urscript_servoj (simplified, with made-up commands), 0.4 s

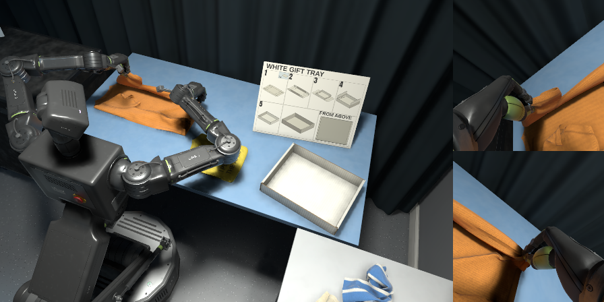R joints 86 45 -78 110 43 -75 65, 575 -163 865, 27 0 -96, 96 3 27, 0, tips 14 46 123, 21 52 126, 1 51 125, -13 47 122, -28 49 109. L joints 113 46 -101 109 -121 67 -110, 565 168 921, 26 0 -97, -97 3 -26, 0, tips 14 -39 125, 21 -51 126, 3 -48 125, -12 -47 122, -27 -49 109. Torso joints 230. Base. Camera -430 -689 1892, 59 22 -78, 36 -93 1
right: servoj([1.5031, 0.7923, -1.3605, 1.9138, 0.7581, -1.3125, 1.1275])
right: rq_move(255)
right: set_thumb([0.014, 0.046, 0.123])
right: set_index([0.021, 0.052, 0.126])
right: set_middle([0.001, 0.051, 0.125])
right: set_ring([-0.013, 0.047, 0.122])
right: set_little([-0.028, 0.049, 0.109])
left: servoj([1.9706, 0.8094, -1.7636, 1.9073, -2.1149, 1.1670, -1.9257])
left: rq_move(255)
left: set_thumb([0.014, -0.039, 0.125])
left: set_index([0.021, -0.051, 0.126])
left: set_middle([0.003, -0.048, 0.125])
left: set_ring([-0.012, -0.047, 0.122])
left: set_little([-0.027, -0.049, 0.109])
set_torso([0.230])
set_base([0.000, 0.000, 0.0000])

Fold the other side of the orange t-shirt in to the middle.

right: servoj([1.4740, 0.8220, -1.3737, 1.9702, 0.6760, -1.2799, 1.1669])
right: set_thumb([0.019, 0.078, 0.105])
right: set_index([0.018, 0.030, 0.115])
right: set_middle([0.005, 0.041, 0.120])
left: servoj([1.9490, 0.8960, -1.7716, 2.0691, -2.2184, 1.1471, -1.8722])
left: set_thumb([0.020, -0.075, 0.106])
left: set_index([0.019, -0.028, 0.115])
left: set_middle([0.005, -0.039, 0.120])
left: set_ring([-0.012, -0.048, 0.122])
left: set_little([-0.027, -0.050, 0.109])
set_torso([0.229])
